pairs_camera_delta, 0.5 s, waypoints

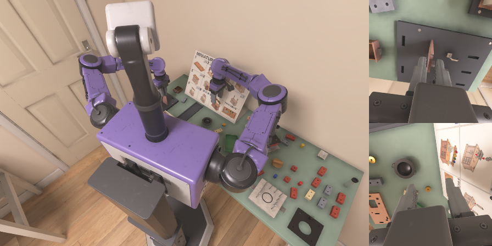R 184 -140 1032, 5 62 78, 69 -59 42, 51. L -134 -189 1153, 5 62 78, -70 58 -42, 17. Base. Camera 865, -5 -63 -78

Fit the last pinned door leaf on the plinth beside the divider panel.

R: position x=+0 y=+0 z=+0 | L: position x=+1 y=+10 z=+13 rotation rx=+0.0 ry=-0.1 rz=-0.1 | base forward=+0 left=+0 turn_left=+0.0
